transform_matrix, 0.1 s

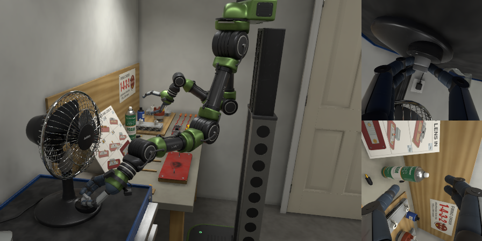R 512 -139 273, 91 0 -42, 42 0 91, 93, tips 0 -56 146, 12 54 147, -12 54 147. L 518 728 176, 82 16 -55, -32 92 -22, 22, tips 0 19 144, 12 -20 146, -12 -20 146. Base. Camera 138 1495 700, 10 -95 -30, -99 -12 4
right matrix: -0.002 0.423 0.906 0.512 1.000 0.002 0.002 -0.139 -0.001 0.906 -0.423 0.273; gripper: 0.093; thumb: 0.000 -0.056 0.146; index: 0.012 0.054 0.147; middle: -0.012 0.054 0.147
left matrix: -0.470 -0.325 0.821 0.518 -0.362 0.919 0.156 0.728 -0.805 -0.224 -0.549 0.176; gripper: 0.022; thumb: 0.000 0.019 0.144; index: 0.012 -0.020 0.146; middle: -0.012 -0.020 0.146
base: 0.000 0.000 0.000

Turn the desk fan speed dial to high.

right matrix: -0.002 0.423 0.906 0.512 1.000 0.000 0.002 -0.139 0.000 0.906 -0.423 0.273; index: 0.012 0.055 0.147; middle: -0.012 0.055 0.147
left matrix: -0.552 -0.059 0.832 0.516 -0.219 0.973 -0.077 0.728 -0.804 -0.225 -0.550 0.175; gripper: 0.007; thumb: 0.000 -0.003 0.134; index: 0.012 -0.001 0.139; middle: -0.012 0.000 0.139
